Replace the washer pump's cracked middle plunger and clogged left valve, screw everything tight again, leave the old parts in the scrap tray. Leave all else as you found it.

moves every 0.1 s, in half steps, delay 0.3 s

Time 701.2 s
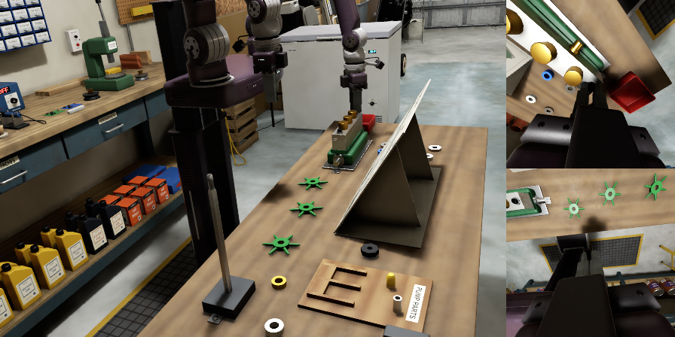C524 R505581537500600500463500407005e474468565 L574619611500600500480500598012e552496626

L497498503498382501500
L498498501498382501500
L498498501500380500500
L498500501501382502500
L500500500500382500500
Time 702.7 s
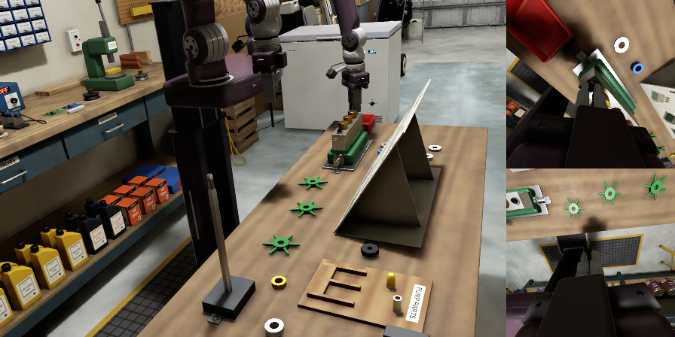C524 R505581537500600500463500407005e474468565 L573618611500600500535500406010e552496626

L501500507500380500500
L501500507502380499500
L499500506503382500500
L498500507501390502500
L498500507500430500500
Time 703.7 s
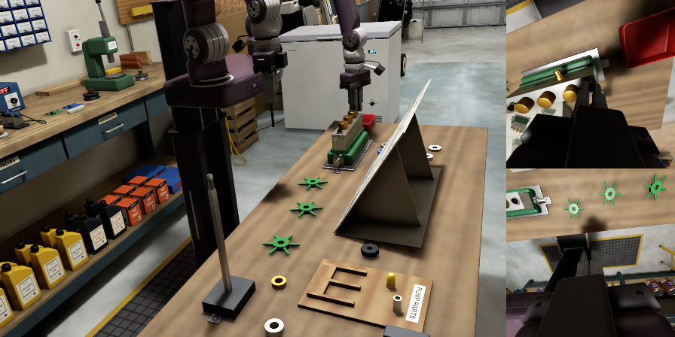C524 R505581537500600500463500407005e474468565 L574618611500600499581500559010e552496626

hold
hold
hold
L498498501500500500500
hold
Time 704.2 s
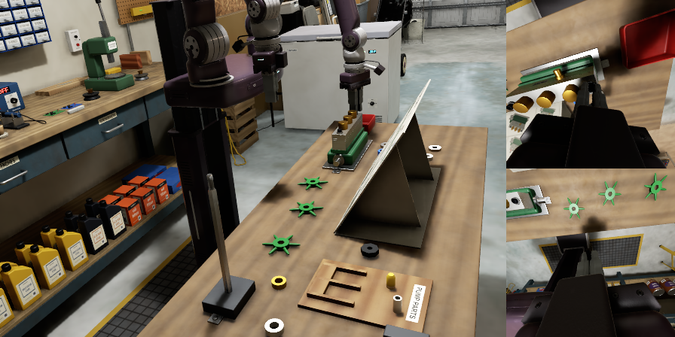C524 R505581537500600500463500407005e473468565 L574618611500600499580500560010e552496626

hold
hold
L500498503500504500510
L498500504501516502506
L498500507501534502500
L497500505500568500500
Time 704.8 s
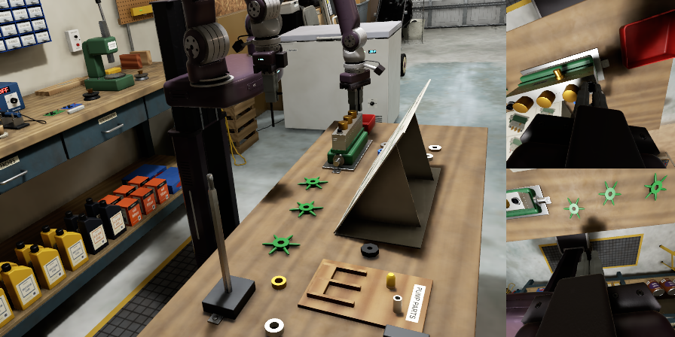C524 R505581537500600500463500407005e474468565 L574618611500600499580500560010e552496626

L497498503499600498500
L498498501500614500500
L498498501500618500500
L498500501500620500500
L498500501500618500500
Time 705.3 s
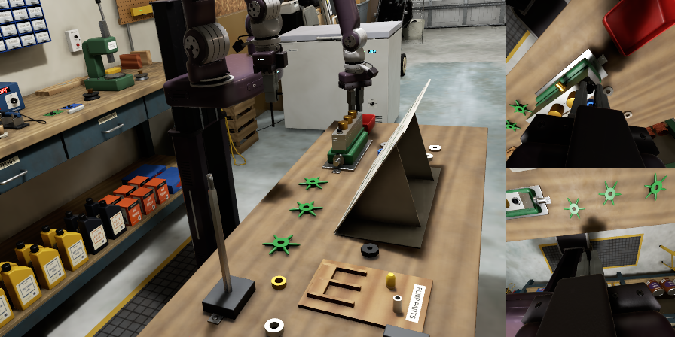C524 R505581537500600500463500407005e474468565 L573618611500600500599500516016e552496627

L498498501500618500500
L498498501500618500500
L498498501500620500500
L498498501500618500500
L498498501500618500500
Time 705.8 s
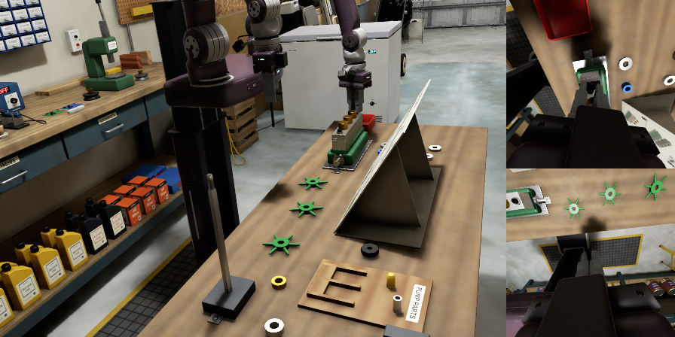C524 R505581537500600500463500407005e474468565 L574618611500600500560500420016e552496626

L498498501500618500500
L498498501500618500500
L497498503500618500500
L497498503500618500500
L500498503500618500500
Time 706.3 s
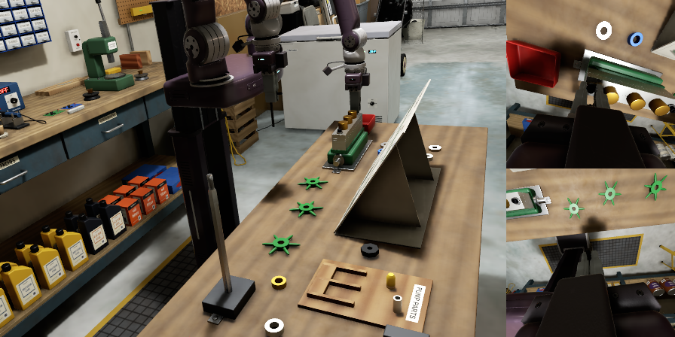C524 R505581537500600500463500407005e474468565 L573618611500600500456500410016e552496626

L500498503500618500500
L498500501500620500500
L498500501500620500500
L498498501500618500500
L498498501499618498500
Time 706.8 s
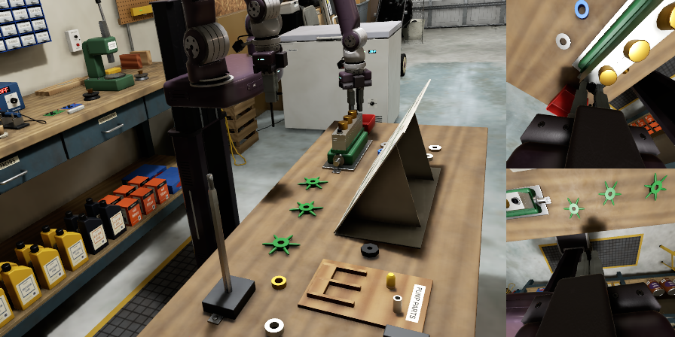C524 R505581537500600500463500407005e474468565 L573618611500600500400500499016e552496627

L498498501499618498500
L498498501500618500500
L498498501500610500500
L498498501500570500500
hold
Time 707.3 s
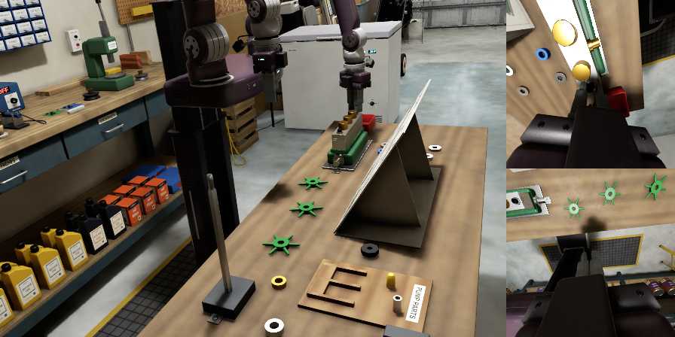C524 R505581537500600500463500407005e474468565 L573618611500600500454500589016e552496627

hold
hold
L498498501499486498483
L497498500500468500500
L497500503500432500500
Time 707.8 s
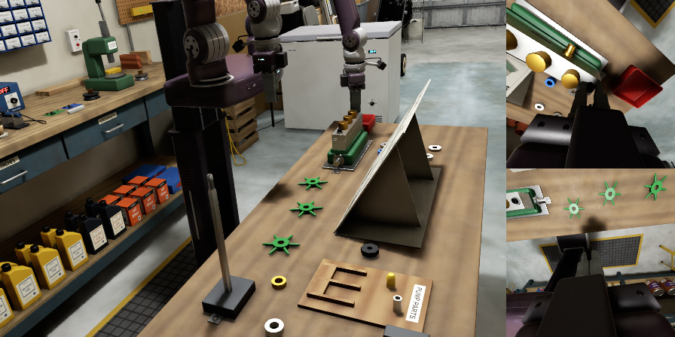C524 R505581537500600500463500407005e474468565 L573618611500600500505500600016e552496627

R498498504 L497500503500400500500
L497500503500384500500
L497500503500380500500
L497500503500382500500
Re500502500 L497500503500382500500e507498496
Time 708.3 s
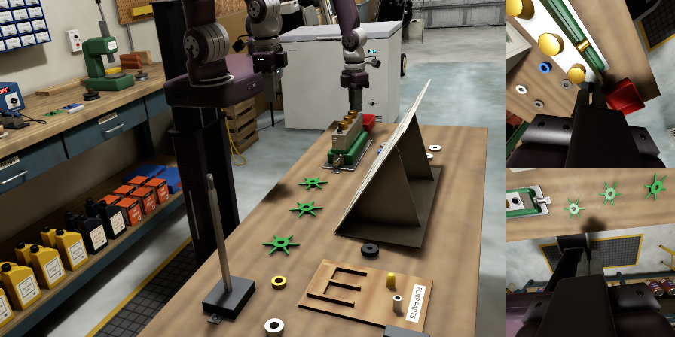C524 R505581537500600500463500407005e474468565 L574618611500600500460500592010e551496627

L498500501500382500500
L498500501500382500500
L498500501500382500500
L498500501500382500500
L500500503499382498500
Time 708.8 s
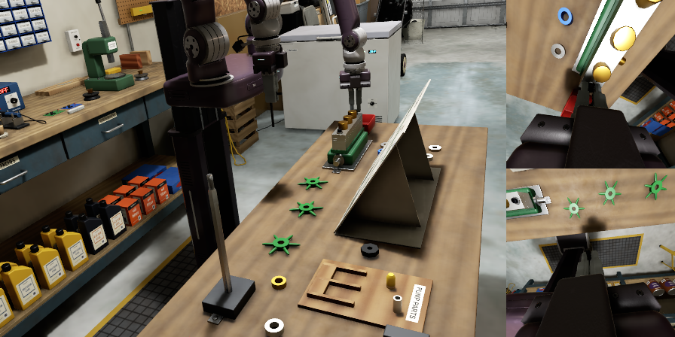C524 R505581537500600500463500407005e474468565 L573618611500600500400500505010e552496626

L500500503499382498500
L500500503500382500500
L500500503500380500500
L500500503500380500500
L500500503500382500500
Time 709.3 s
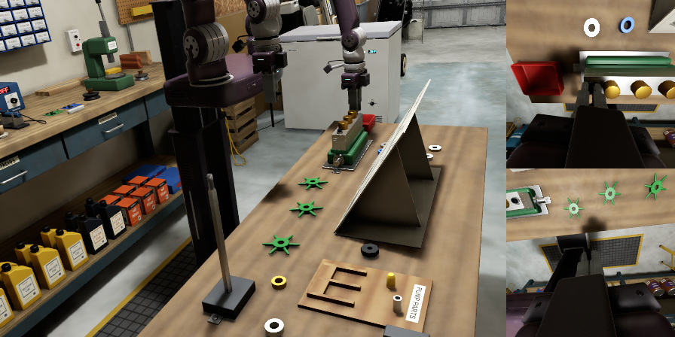C524 R505581537500600500463500407005e474468565 L573618611500600500450500414010e552496626

L501500504500382500500
L501500504500382500500
L501500504500382500500
L501500504502382499500
L499500506502380499500
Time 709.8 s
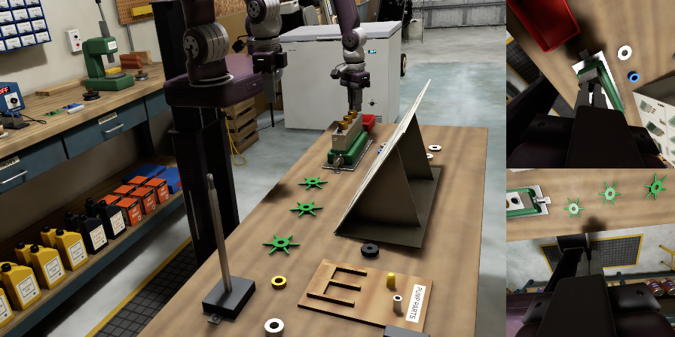C524 R505581537500600500463500407005e474468565 L573618611500600500554500416010e552496626

L499500506500382500500
L499500506500382500500
L499500506502390499500
L498500504502430499500
hold
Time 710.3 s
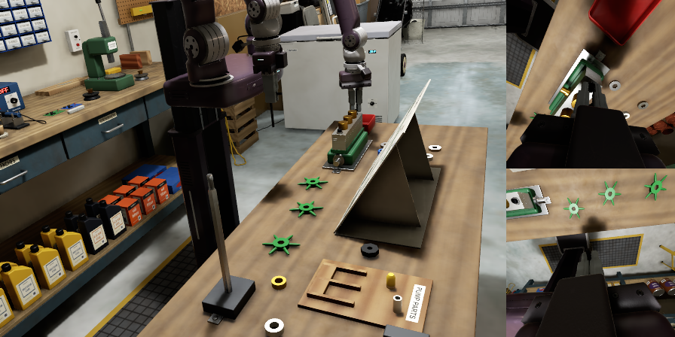C524 R505581537500600500463500407005e474468565 L573618611499600500599501511010e552496627

hold
L498500504500500500500
hold
hold
L499500506500514500510
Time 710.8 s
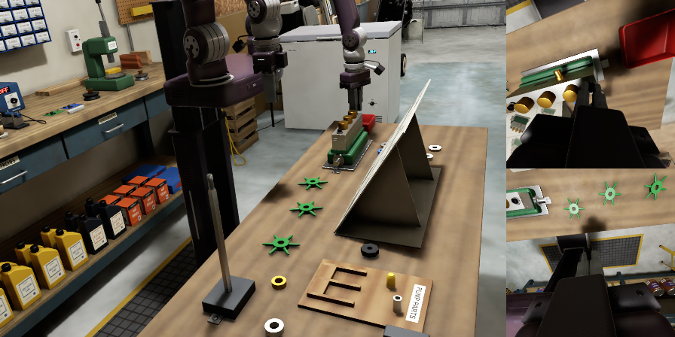C524 R505581537500600500463500407005e474468565 L573618611500600500580500560010e552496627

L498500507500534500507
L499500506502570499500
L500498503502602499500
L498498501500616500500
L497498500500618500500
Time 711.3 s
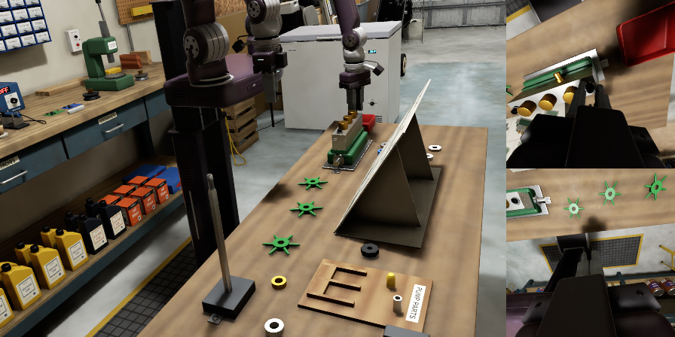C524 R505581537500600500463500407005e473468565 L573618611500600500586500551018e552496627

L500498500500618500500
L500498500500618500500
L498498501500618500500
L498498501500618500500
L498500501500618500500
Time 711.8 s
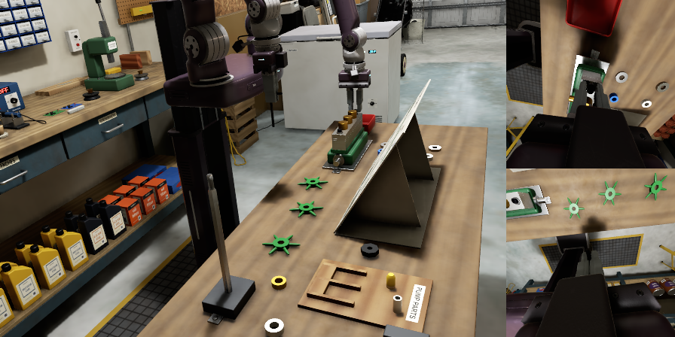C524 R505581537500600500463500407005e474468565 L573618611500600500588500452017e552496627

L498500501500618500500
L498498501500618500500
L498498501500618500500
L497498503501618502500
L497498503500618500500
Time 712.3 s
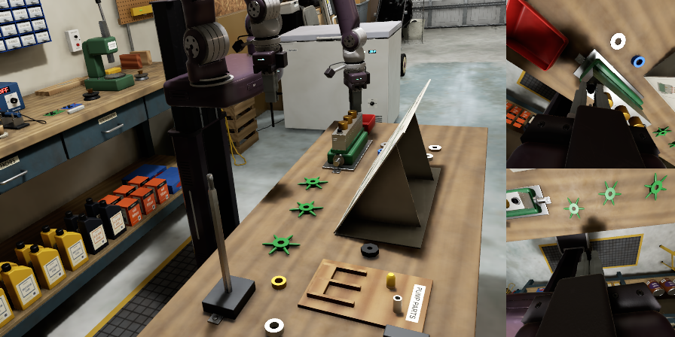C524 R505581537500600500463500407005e473468565 L573618611500600500498500400017e552496627

L498498501500620500500
L498500501500620500500
L498500501500618500500
L500498503500616500500
L500498503500618500500
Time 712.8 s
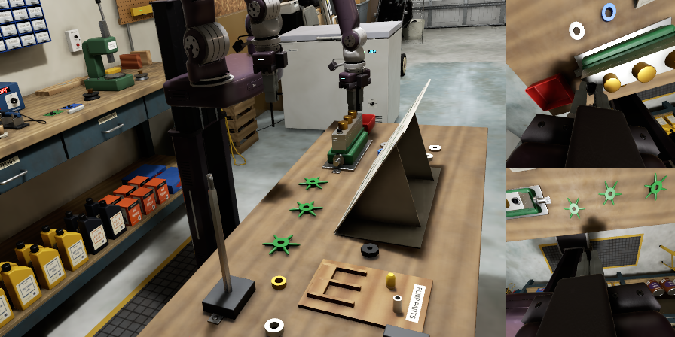C524 R505581537500600500463500407005e474468565 L573618611500600500410500457017e551496627

L497498503500618500500
Re500502500 L497498503499620498500e503496495
L498498501499620498500
L500500500500618500500
L498498501500610500500
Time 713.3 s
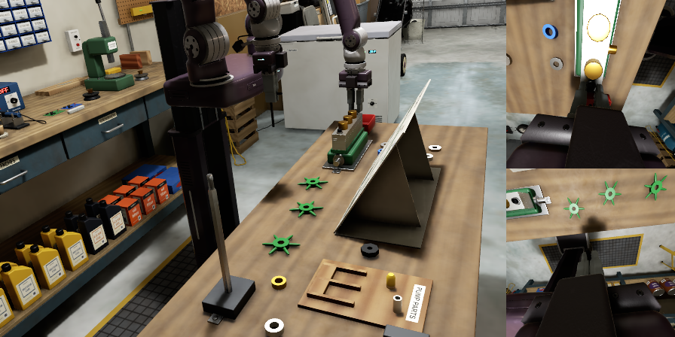C524 R505581537500600500463500407005e474468565 L574618611499600500420499560017e552496627

L498498501499568498500
L498498501499526498500
hold
hold
L498498501500484500483
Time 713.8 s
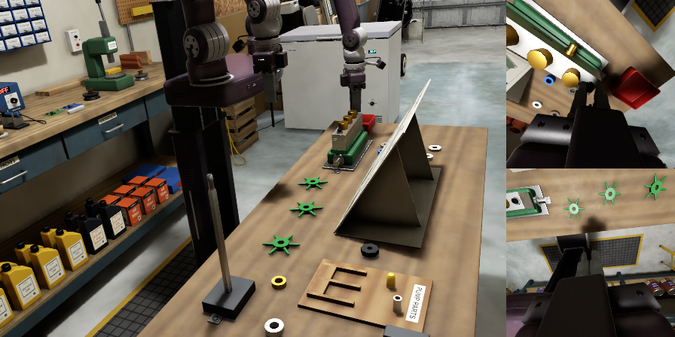C524 R505581537500600500463500407005e473468565 L574618611500600500503500600017e552496627

L497498500500466500500
L497498500500432500500
L495498504500400500500
L497498503500384500500
L497498503501382502500
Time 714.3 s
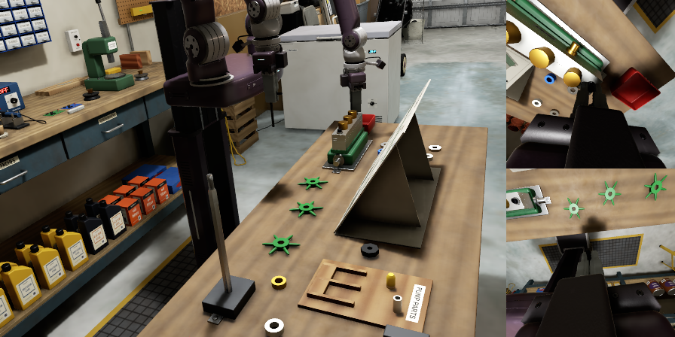C524 R505581537500600500463500407005e473468565 L574618611500600500494500600012e552496626

L497500503501380502500
L497500503500382500500
L498500501498382501500
L498500501498380501500
L498500501500382500500
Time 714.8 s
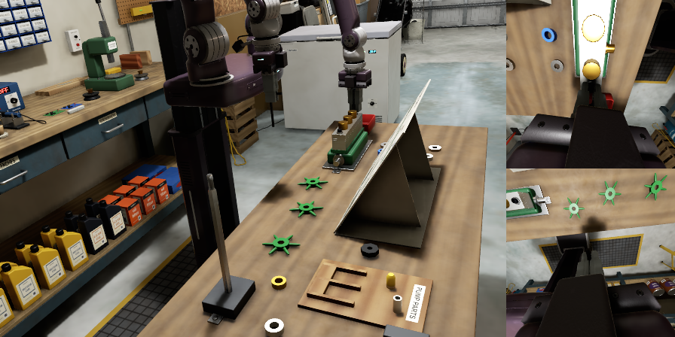C524 R505581537500600500463500407005e473468565 L573618611500600500412500547010e552495626

L498500501500382500500
L500500500500382500500
L501500502500382500500
L501500502500382500500
L501500502500382500500
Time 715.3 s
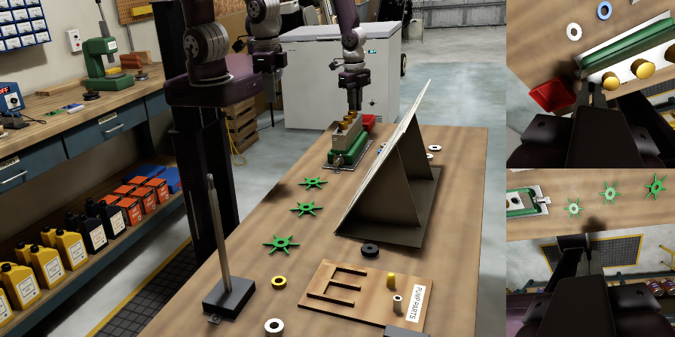C524 R505581537500600500463500407005e473468565 L573618611500600500418500443010e552495627

L501500502499382498500
L503500503499380498500
L501500504500380500500
L501500504500382500500
L501500504500382500500
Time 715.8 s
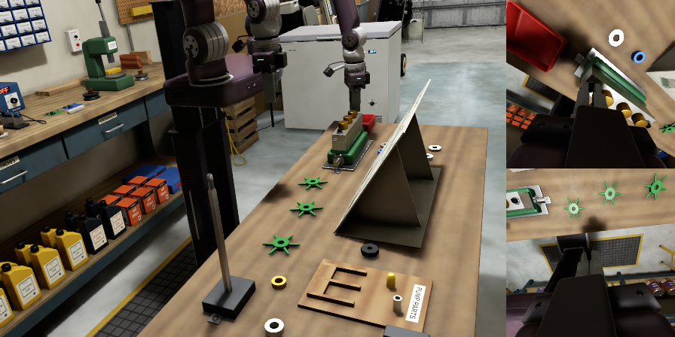C524 R505581537500600500463500407005e473468565 L573618611500600500513500401010e551496627

L501500504500382500500
L499500506500382500500
L499500506502380499500
L499500506502380499500
L499500506500390500500
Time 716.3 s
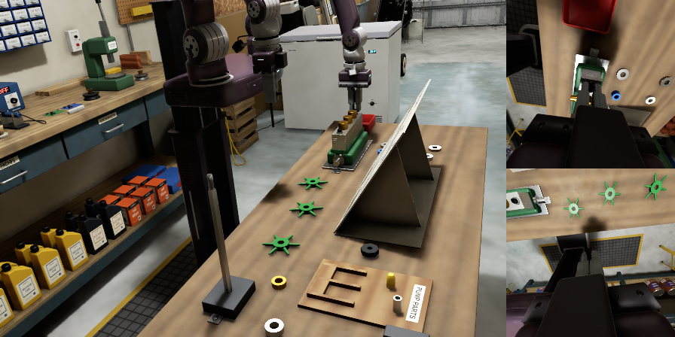C524 R505581537500600500463500407005e473468565 L573618611500600500594500467010e551496627

L498500507500430500500
hold
hold
hold
L500498503500500500500
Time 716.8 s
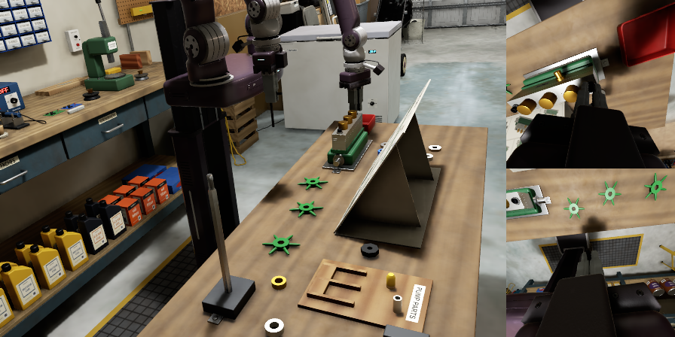C524 R505581537500600500463500407005e473468565 L573618611500600499581500558010e551496627

hold
hold
hold
L499500506500516500510
L498500507502534499507
L497500505502568499500
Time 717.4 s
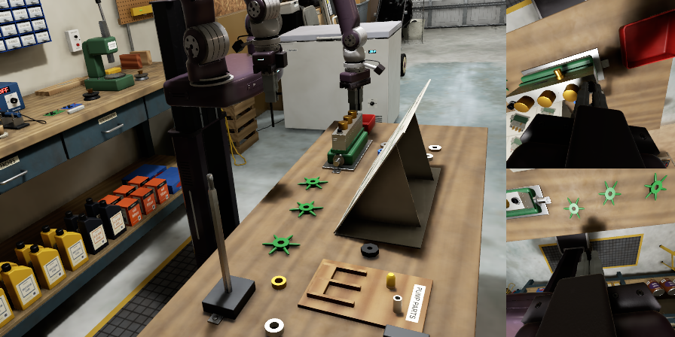C524 R505581537500600500463500407005e473468566 L573618611500600499580500560010e551496627

L498498501500600500500
L498498501500616500500
L498498501500618500500
L498498501500620500500
L498498501500618500500
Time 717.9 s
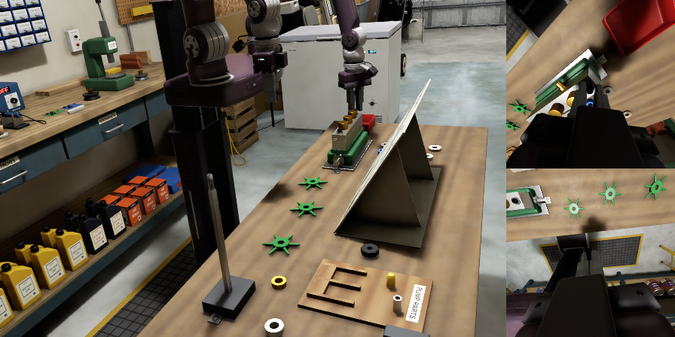C524 R505581537500600500463500407005e473468565 L573618611500600500599500517017e551496627

L498498501500618500500
L498498501500618500500
L498498501500618500500
L498498501500618500500
L498498501500620500500
